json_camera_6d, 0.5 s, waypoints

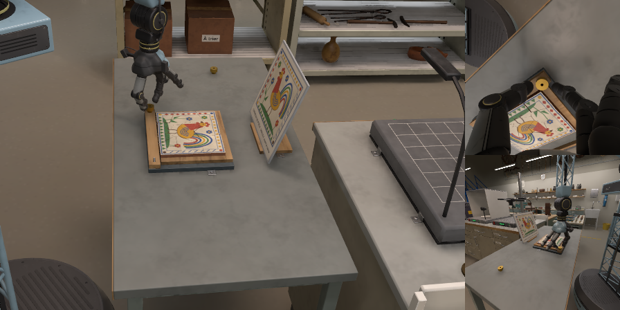R -261 -174 1834, -7 81 58, 51 -47 72, 35, tips 0 -30 176, 30 124 158, 0 29 178, -30 125 157. Base. Camera 1013, 7 -81 -58
{"arm": {"position": [-0.261, -0.174, 1.834], "rotation": [-0.858, -0.347, 0.378, 0.508, -0.467, 0.724], "gripper": 0.035, "thumb": [0.000, -0.030, 0.176], "index": [0.030, 0.124, 0.158], "middle": [0.000, 0.029, 0.178], "ring": [-0.030, 0.125, 0.157]}, "base": [0.000, 0.000, 0.000]}

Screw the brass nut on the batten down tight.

{"arm": {"position": [-0.262, -0.166, 1.840], "rotation": [-0.997, -0.056, -0.057, -0.014, -0.584, 0.812], "gripper": 0.036, "thumb": [0.000, -0.030, 0.176], "index": [0.030, 0.126, 0.156], "middle": [0.000, 0.029, 0.178], "ring": [-0.030, 0.124, 0.157]}, "base": [0.000, 0.000, -0.001]}
